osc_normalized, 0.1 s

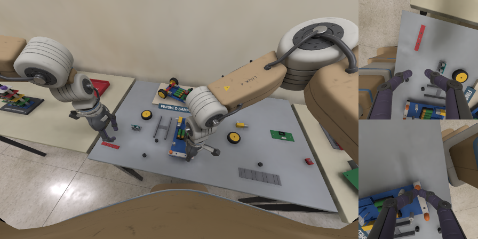R 274 -52 862, 1 2 -100, -87 50 0, 0, tips 0 -7 146, 0 7 147. L 338 269 935, 1 0 -100, 100 7 1, 26, tips 0 22 146, 0 -21 147. Base. Head 0 54. Camera 92 2 1376, 58 0 -81, 0 -100 0

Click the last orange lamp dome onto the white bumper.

[0.000, 0.001, -0.012, 0.000, 0.000, 0.000, 0.99, 0.000, 0.000, 0.000, 0.000, 0.000, 0.000, 0.000, 0.000, 0.000, 0.000, 0.000, 0.000, 0.60, 0.000, 0.000, 0.000, 0.000, 0.000, 0.000, 0.000, 0.000, 0.000, 0.000, 0.000]
